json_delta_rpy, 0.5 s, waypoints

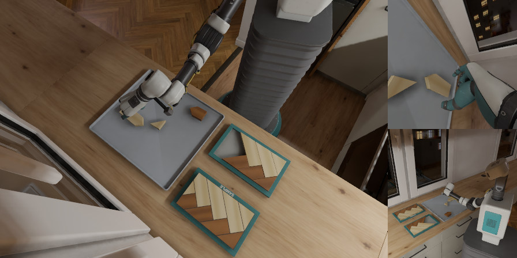R 528 -562 74, -28 -37 -89, 80 -60 0, 51, tips 15 2 125, 15 92 126, 6 43 74, -10 40 66, -21 39 60. Base. Camera 883 -208 851, -39 -11 -91, -24 97 -1

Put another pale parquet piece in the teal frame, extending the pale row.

{"arm": {"position": {"x": 0.3, "y": -14.3, "z": -2.4}, "rotation": {"roll": -3.2, "pitch": 1.5, "yaw": 7.0}, "grip": 0.54, "thumb": {"thumb_x": 0.4, "thumb_y": -0.6, "thumb_z": 0.0}, "index": {"index_x": 0.1, "index_y": 0.5, "index_z": -0.1}, "middle": {"middle_x": 0.0, "middle_y": 0.1, "middle_z": -0.4}, "ring": {"ring_x": 0.0, "ring_y": 0.0, "ring_z": 0.2}, "little": {"little_x": -0.6, "little_y": -0.1, "little_z": -0.6}}}
